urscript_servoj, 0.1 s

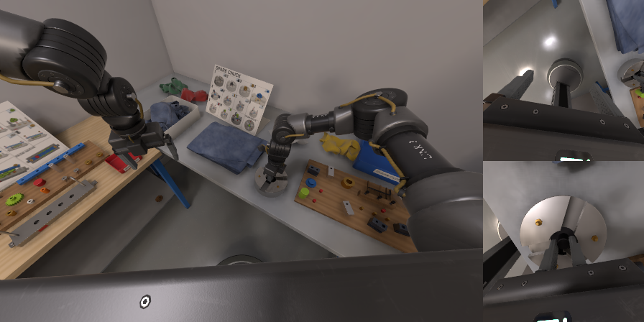R joints 84 19 -116 91 -62 -6 -70, 509 -166 62, 0 0 -100, 79 -61 0, 23. L joints 130 32 -127 128 -59 18 -168, 431 240 321, 0 0 -100, 22 -98 0, 110. Torso joints 873. Base. Camera 124 -4 710, 60 -3 -80, -6 -100 0
servoj([1.4731, 0.3308, -2.0265, 1.5902, -1.0883, -0.1001, -1.2242]) # right
rq_move(201) # right
servoj([2.2624, 0.5597, -2.2179, 2.2300, -1.0320, 0.3131, -2.9249]) # left
rq_move(0) # left
set_torso([0.873])
set_base([0.000, 0.000, 0.0000])

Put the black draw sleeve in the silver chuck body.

servoj([1.4623, 0.3277, -2.0296, 1.5802, -1.0814, -0.1063, -1.2299]) # right
rq_move(254) # right
servoj([2.2626, 0.5604, -2.2178, 2.2312, -1.0319, 0.3126, -2.9244]) # left
set_base([0.000, 0.000, -0.0001])
